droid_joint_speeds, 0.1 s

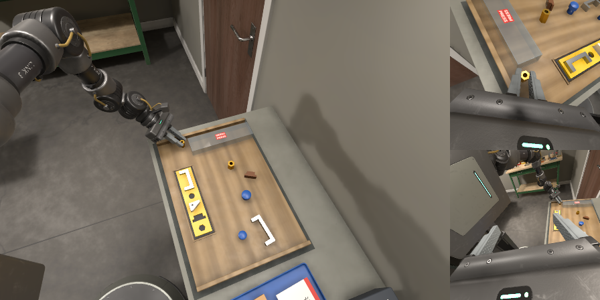R joints 70 33 -46 116 -65 42 -108, 373 -42 466, -51 79 -34, 85 52 -5, 110. L joints 36 83 -117 81 37 19 -103, 338 607 41, 67 -32 -67, -42 -91 0, 16. Torso joints 913. Camera 395 80 799, 11 52 -85, 99 -15 4

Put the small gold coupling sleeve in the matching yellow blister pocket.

[-0.01, 0.02, 0.01, 0.02, 0.00, 0.01, 0.00, 0.00, 0.27, 0.37, 0.09, 0.53, -0.43, -0.04, -0.27, 1.00, 0.001]
